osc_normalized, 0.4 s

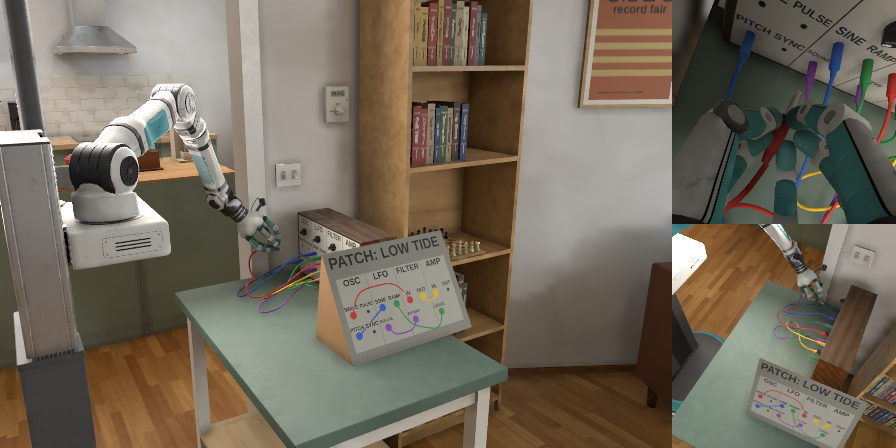R 628 402 149, 67 -14 -73, -44 -87 -23, 17, tips 0 -16 147, 15 -5 147, 9 13 147, -8 15 147, -16 -7 147. Base. Camera -113 -1311 735, 48 83 -27, 86 -50 -1

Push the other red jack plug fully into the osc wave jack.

[0.330, 0.225, -0.114, -0.036, -0.047, 0.297, 0.81, 0.000, 0.000, 0.000, 0.000, 0.000, 0.000, 0.000, 0.000, 0.000, -0.006, -0.009, -0.006, 0.007, 0.007, -0.001, 0.000, 0.000, 0.000]
